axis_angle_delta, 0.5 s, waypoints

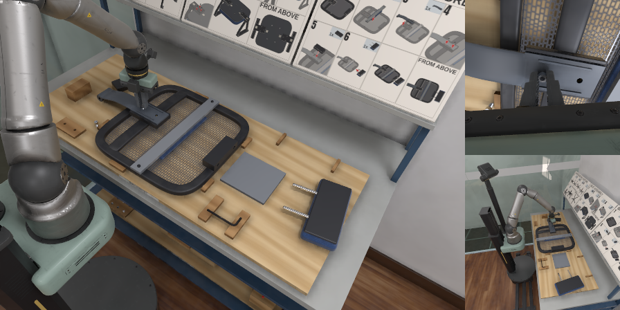R 480 131 828, -2 0 -100, 26 -96 -1, 10. Base. Camera -154 -607 1628, 58 34 -74, 55 -83 5

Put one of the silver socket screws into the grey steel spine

position: 0.0 0.0 0.0; rotation: 0.00 -0.03 1.00 30.9; gripper: 2.5
base: 0.0 0.0 0.0
